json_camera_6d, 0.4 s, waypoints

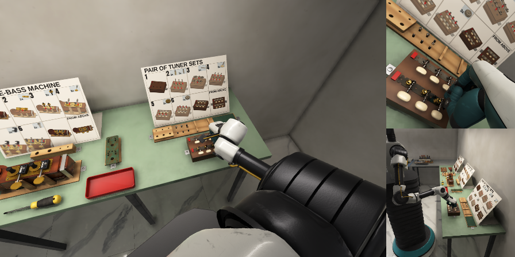R 93 55 812, 1 62 79, -27 -76 60, 0, tips 23 46 82, 17 52 126, 6 43 75, -10 40 66, -23 39 61. Base. Head -38 52. Camera 747, 0 -62 -78
{"arm": {"position": [0.093, 0.055, 0.812], "rotation": [-0.963, 0.217, -0.162, -0.270, -0.756, 0.596], "gripper": 0.000, "thumb": [0.023, 0.046, 0.082], "index": [0.017, 0.052, 0.126], "middle": [0.006, 0.043, 0.075], "ring": [-0.010, 0.040, 0.066], "little": [-0.023, 0.039, 0.061]}, "base": [0.000, 0.000, 0.000], "head": [-0.666, 0.899]}

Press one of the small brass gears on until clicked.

{"arm": {"position": [0.037, 0.072, 0.802], "rotation": [-0.963, 0.216, -0.162, -0.270, -0.756, 0.596], "gripper": 0.000, "thumb": [0.021, 0.044, 0.080], "index": [0.017, 0.048, 0.125], "middle": [0.006, 0.043, 0.075], "ring": [-0.010, 0.040, 0.066], "little": [-0.022, 0.039, 0.061]}, "base": [0.000, 0.000, 0.000], "head": [-0.666, 0.899]}
